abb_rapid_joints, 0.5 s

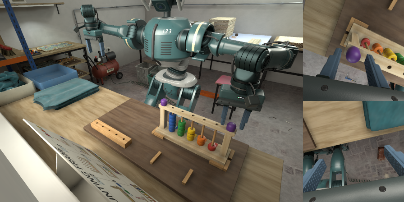R joints 120 82 -90 131 -66 110 -127, 286 -321 282, 0 0 -100, 0 -100 0, 110. L joints 39 87 -28 103 -90 101 -153, 370 480 188, 0 0 -100, 21 -98 0, 45. Torso joints 335. Base. Camera 848 534 530, -66 -53 -52, -61 79 -3
T_ROB_R: MoveAbsJ [120.3,82.2,-89.7,131.1,-66.0,109.6,-126.9], vmax, fine, tool0;
T_ROB_R: g_MoveTo 110.0;
T_ROB_L: MoveAbsJ [38.8,86.7,-28.3,103.4,-90.1,100.9,-152.6], vmax, fine, tool0;
T_ROB_L: g_MoveTo 44.8;
Set_torso [335.0];
Set_base [0.0,0.0,0.0];

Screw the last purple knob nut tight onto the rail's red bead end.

T_ROB_L: MoveAbsJ [43.9,98.6,-25.2,113.4,-76.4,104.8,-147.6], vmax, fine, tool0;
T_ROB_L: g_MoveTo 72.1;
Set_base [0.0,-0.1,0.0];
